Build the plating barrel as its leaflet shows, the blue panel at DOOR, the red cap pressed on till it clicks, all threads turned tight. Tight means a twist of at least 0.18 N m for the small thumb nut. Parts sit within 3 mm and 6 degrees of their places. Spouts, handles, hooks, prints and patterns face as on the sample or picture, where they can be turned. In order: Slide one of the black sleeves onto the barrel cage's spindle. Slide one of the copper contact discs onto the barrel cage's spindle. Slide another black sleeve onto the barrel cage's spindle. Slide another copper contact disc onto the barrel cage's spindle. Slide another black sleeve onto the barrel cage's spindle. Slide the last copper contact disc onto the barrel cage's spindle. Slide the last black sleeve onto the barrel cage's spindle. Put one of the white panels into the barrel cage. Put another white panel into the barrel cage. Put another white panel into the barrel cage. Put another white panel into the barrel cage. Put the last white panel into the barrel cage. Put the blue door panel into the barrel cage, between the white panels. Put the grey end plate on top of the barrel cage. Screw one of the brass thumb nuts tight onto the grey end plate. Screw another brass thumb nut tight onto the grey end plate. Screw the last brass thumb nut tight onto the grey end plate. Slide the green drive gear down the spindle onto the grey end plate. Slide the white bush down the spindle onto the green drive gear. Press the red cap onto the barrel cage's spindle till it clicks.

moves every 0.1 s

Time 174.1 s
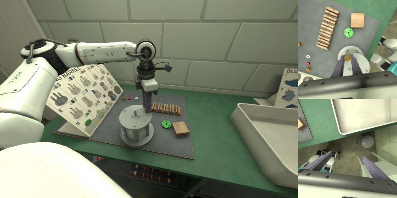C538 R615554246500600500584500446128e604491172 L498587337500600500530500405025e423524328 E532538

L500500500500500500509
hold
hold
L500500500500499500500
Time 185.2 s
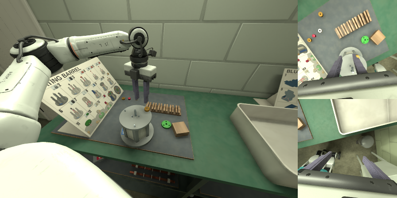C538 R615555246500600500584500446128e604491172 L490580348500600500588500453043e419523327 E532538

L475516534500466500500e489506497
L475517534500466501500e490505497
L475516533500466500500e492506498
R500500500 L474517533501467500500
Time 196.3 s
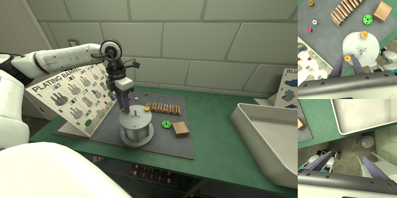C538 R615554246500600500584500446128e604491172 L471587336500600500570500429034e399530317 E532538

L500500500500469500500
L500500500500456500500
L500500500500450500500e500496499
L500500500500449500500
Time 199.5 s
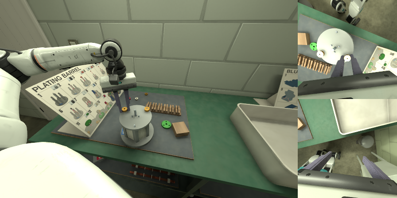C538 R615554246500600500584500446128e604491172 L471587336500600500403500477026e399527316 E532538

L500500500500549500500
L500500500500551500500e501499500
L500500500500551500500
L500500500500551500500
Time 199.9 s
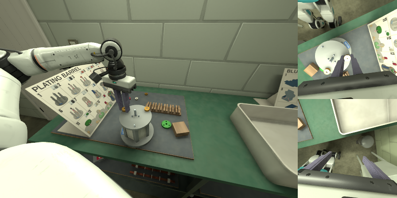C538 R615554246500600500584500446128e604491172 L471586336500600500414500552026e399528316 E532538

L500500500500552500500
L500500500500552500500e500499500
L500500500500551500500
L500500500500551500500
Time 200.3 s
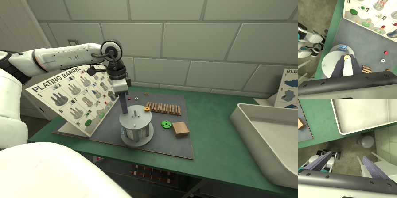C538 R615554246500600500584500446128e604491172 L471587336500600500477500597026e399528317 E532538

L500500500500551500500
L500500500500551500500
L500500500500551500500e499498499
L500500500500551500500
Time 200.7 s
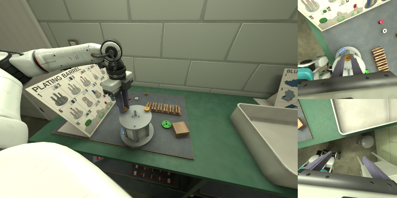C538 R615554246500600500584500446128e604491172 L471587336500600500552500585026e399529317 E532538

L500500500500552500500
L500500500500552500500
L500500500500551500500
L500500500500551500500
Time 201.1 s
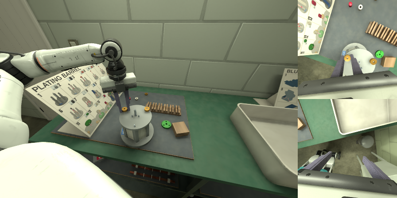C538 R615554246500600500584500446128e604491172 L471587336500600500597500523026e399530317 E532538

L500500500500551500500e498499499
L500500500500551500500
L500500500500551500500
L500500500500551500500
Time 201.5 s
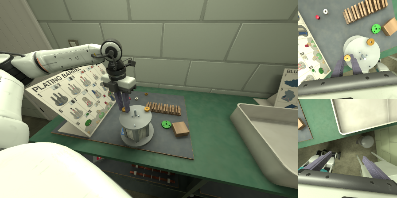C538 R615554246500600500584500446128e604491172 L471587336500600500585500448026e399530317 E532538

L500500500500551500500
L500500500500548500500e501499500
L500500500500530500500
L500500500500510500500
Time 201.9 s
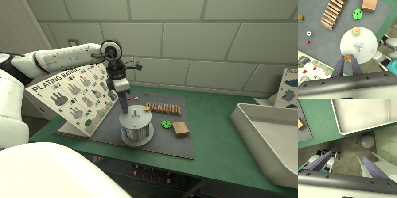C538 R615554246500600500584500446128e604491172 L471586336500600500545500411026e399530317 E532538

hold
hold
L500500500500500500510
L500500500500500500508
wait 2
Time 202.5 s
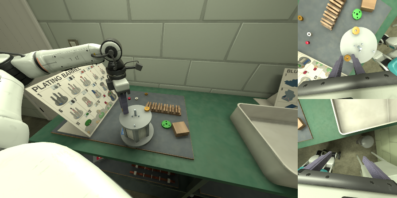C538 R615554246500600500584500446128e604491172 L471586336500600500545500410036e399530317 E532538

L500500500500488500500
L500500500500467500500
L500500500500454500500
L500500500500450500500
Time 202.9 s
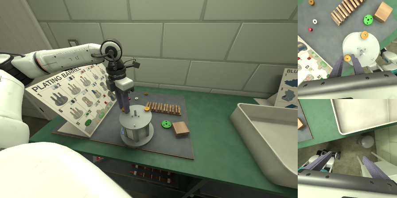C538 R615554246500600500584500446128e604491172 L471587336500600500577500437034e399530317 E532538

L500500500500449500500e500495499
L500500500500449500500
L500499500500449500500
L500500500500449500500
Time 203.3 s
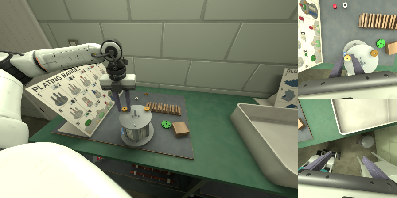C538 R615554246500600500584500446128e604491172 L471586336500600500600500510034e399529317 E532538

L500500500500448500500
L500500500500448499500
L500500500500449499500e500498499
L500500500500449500500
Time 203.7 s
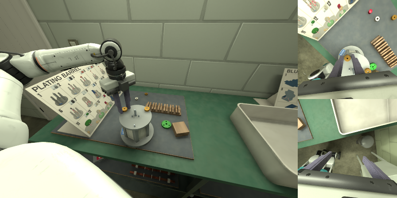C538 R615554246500600500584500446128e604491172 L471587336500600500563500578034e399529317 E532538

L500500500500449500500
L500500500500449500500
L500500500500449500500e500496499
L500500500500449500500
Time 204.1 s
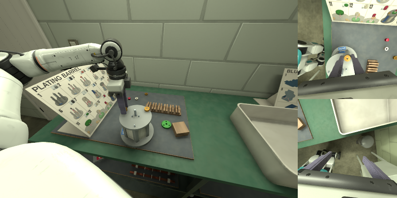C538 R615554246500600500584500446128e604491172 L471587336500600500490500599034e399528317 E532538

L500500500500449500500
L500501500500449500500
L500500500500449500500
L500500500500449500500e499497499
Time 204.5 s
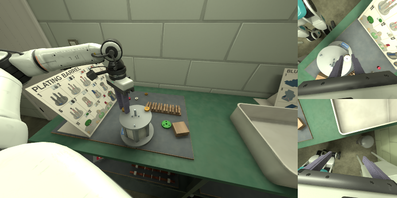C538 R615554246500600500584500446128e604491172 L471587336500600500423500563034e399528317 E532538

L500500500500449500500
L500500500500449500500
L500500500500449500500
L500500500500449500500e500497499
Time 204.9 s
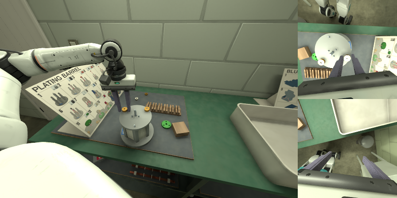C538 R615554246500600500584500446128e604491172 L471587337500600500400500490034e399528316 E532538

L500500500500460500500
L500499500500481500500
L500500500
hold
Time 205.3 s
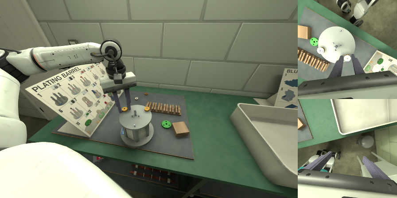C538 R615554246500600500584500446128e604491172 L471587336500600500411500455034e399527316 E532538

L500500500500500500466
hold
hold
hold
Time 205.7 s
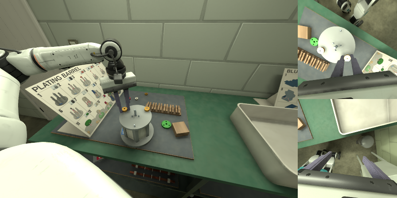C538 R615554246500600500584500446128e604491172 L471587336500600500411500455026e399527316 E532538

hold
hold
L500500500500512500500
L500500500500533500500
L500500500501547500500
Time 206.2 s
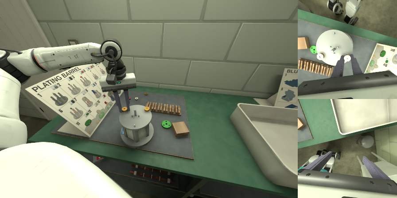C538 R615554246500600500584500446128e604491172 L471587336500600500401500487026e399527316 E532538

L500500500501551500500
L500500500501551500500e500500500
L500500500501551500500
L500500500501551500500
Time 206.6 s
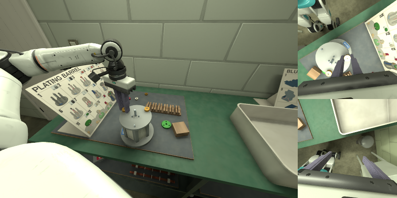C538 R615554246500600500584500446128e604491172 L471587336500600500420500560026e399528317 E532538

L500500500500551500500e498499499
L500500500500551499500
L500500500500551499500
L500500500500551499500
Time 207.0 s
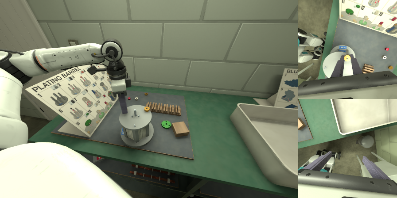C538 R615554246500600500584500446128e604491172 L471587336500600500486500599026e399528317 E532538

L500500500500552499500
L500500500500552499500e499500499
L500500500500551499500
L500500500500551499500
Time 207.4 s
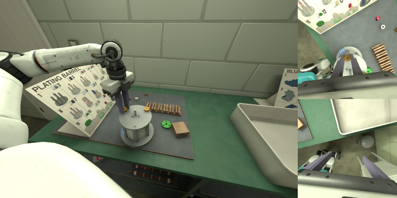C538 R615554246500600500584500446128e604491172 L471587336500600500561500580026e399529317 E532538

L500500500500551499500
L500500500500551499500
L500500500500551500500e499498499
L500500500499551500500
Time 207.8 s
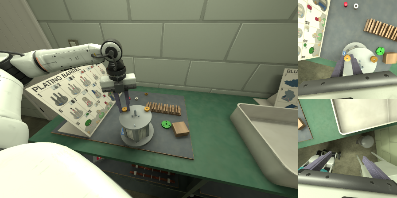C538 R615554246500600500584500446128e604491172 L471587336500600500597500523026e399529317 E532538

L500500500499551500500
L500500500499551500500
L500500500499551500500
L500500500499552500500
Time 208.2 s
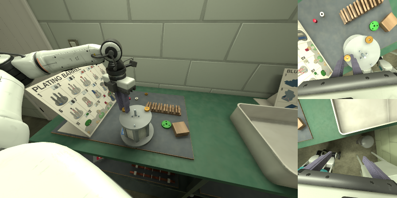C538 R615554246500600500584500446128e604491172 L471587336500600500580500440026e399530317 E532538

L500500500500552500500e501499500
L500500500500539500500
L500500500499518500500
hold
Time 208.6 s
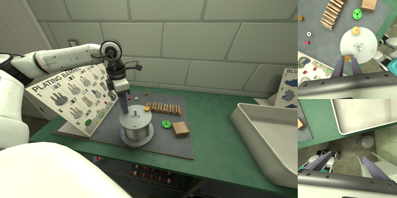C538 R615554246500600500584500446128e604491172 L471587336500600500545500411026e399530317 E532538

hold
L500500500500500500510
L500500500500500500508
hold
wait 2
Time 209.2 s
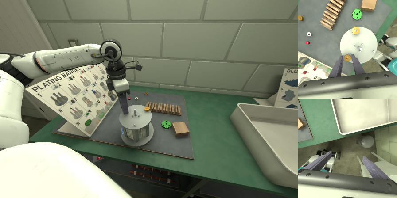C538 R615554246500600500584500446128e604491172 L471587336500600500545500410034e399530317 E532538

hold
L500500500500497500500
L500500500500478500500
L500500500499459500500
